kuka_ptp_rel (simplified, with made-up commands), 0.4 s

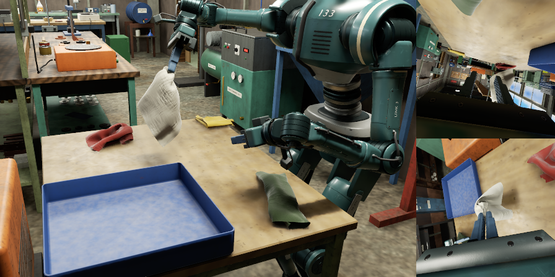R joints 92 48 -83 109 80 -66 70, 526 -119 293, 45 36 -82, 0 -92 -40, 5. L joints 3 15 2 112 78 -89 119, 398 109 134, 16 -89 -42, 98 18 -1, 40. Torso joints 435. Base. Camera 873 958 518, -37 -85 -37, -92 40 2

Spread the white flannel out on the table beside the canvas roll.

R: PTP_REL {A1 -0.24, A2 5.27, A3 6.30, A4 10.24, A5 5.34, A6 3.25, A7 7.62}
R: GRIP(5.2)
L: PTP_REL {A1 -0.04, A2 0.02, A3 0.03, A4 0.13, A5 0.03, A6 -0.03, A7 0.07}
SET_torso({t1 -0.9})
